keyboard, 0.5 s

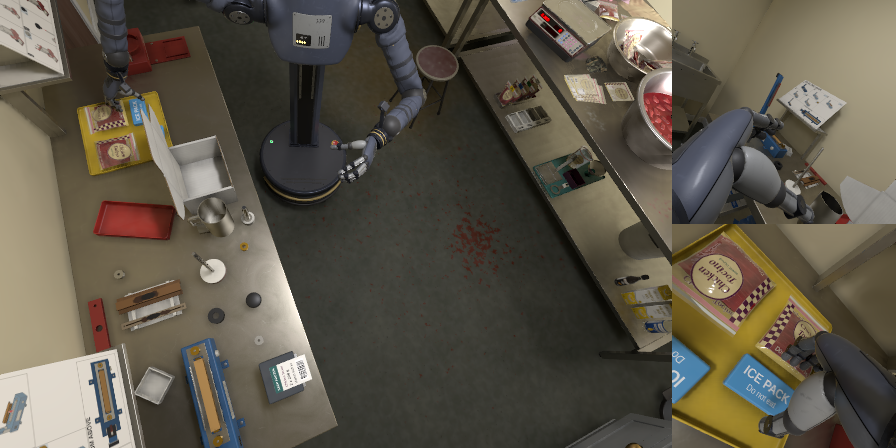R -653 1136 856, 21 96 18, -89 26 -37, 77, tips 15 1 125, 21 93 126, 4 93 125, -12 94 122, -27 95 107. L 109 893 523, -96 17 -24, -18 29 94, 96, tips 15 12 123, 21 -106 124, 4 -106 125, -13 -107 122, -28 -104 102. Base. Camera 2062, 11 94 33, 99 -11 0

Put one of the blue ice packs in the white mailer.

R> d6 f5 s1 i6 j16 x1
